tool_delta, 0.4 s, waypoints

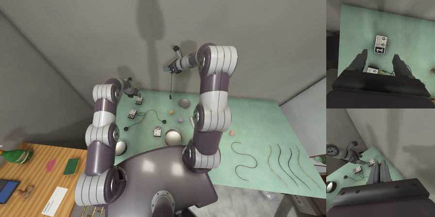R 17 460 634, -65 58 48, 59 0 81, 8. L -237 708 608, 6 93 37, 99 0 -15, 72. Base. Camera 841, 0 83 56, 100 0 0

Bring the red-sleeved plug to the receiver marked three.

R500500500500500500492 L500500500 B500500500
